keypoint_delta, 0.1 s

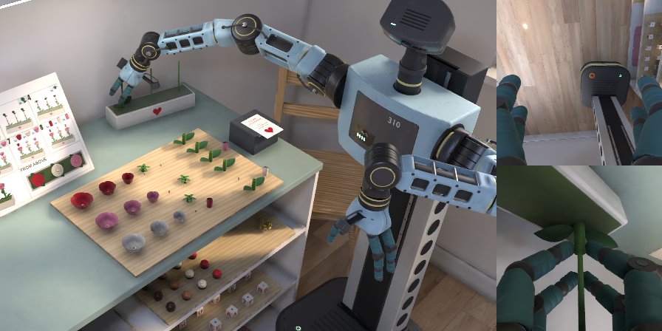R -328 1112 1786, -49 87 9, -21 -1 -98, 8, tips 19 -12 131, 19 13 131, -19 7 131, -19 -7 130. L 304 926 948, 0 100 0, -65 0 76, 112, tips 19 66 131, 19 -66 131, -19 -66 131, -19 66 131. Base. Camera 2012, 5 61 79, 100 -8 0

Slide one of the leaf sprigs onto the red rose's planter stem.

R500500500501500504499500496t500498500i500502500m500502500r500498500 L500500500500500500500500500 B500500500
